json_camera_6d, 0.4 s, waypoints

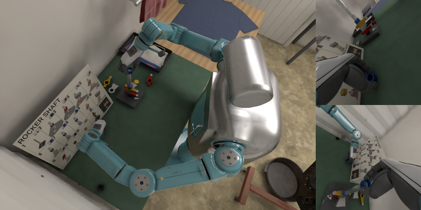R -131 -160 891, -16 41 90, -84 42 -34, 23, tips 14 25 124, 21 62 126, 4 63 125. L -290 141 1005, -17 42 89, -8 90 -44, 24, tips 15 -25 125, 22 -66 126, 4 -64 126. Base. Camera 1012, 11 -43 -90
{"right": {"position": [-0.131, -0.160, 0.891], "rotation": [0.513, 0.812, -0.278, -0.843, 0.418, -0.338], "gripper": 0.023, "thumb": [0.014, 0.025, 0.124], "index": [0.021, 0.062, 0.126], "middle": [0.004, 0.063, 0.125]}, "left": {"position": [-0.290, 0.141, 1.005], "rotation": [0.983, 0.141, 0.116, -0.077, 0.896, -0.438], "gripper": 0.024, "thumb": [0.015, -0.025, 0.125], "index": [0.022, -0.066, 0.126], "middle": [0.004, -0.064, 0.126]}, "base": [0.000, 0.000, 0.000]}

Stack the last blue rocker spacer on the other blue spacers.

{"right": {"position": [-0.132, -0.157, 0.896], "rotation": [0.513, 0.812, -0.278, -0.844, 0.418, -0.337], "gripper": 0.007, "thumb": [0.016, 0.037, 0.121], "index": [0.021, 0.053, 0.123], "middle": [0.004, 0.060, 0.124]}, "left": {"position": [-0.290, 0.142, 1.005], "rotation": [0.983, 0.141, 0.115, -0.077, 0.896, -0.438], "gripper": 0.008, "thumb": [0.016, -0.043, 0.120], "index": [0.021, -0.056, 0.122], "middle": [0.005, -0.060, 0.124]}, "base": [0.000, 0.000, 0.000]}
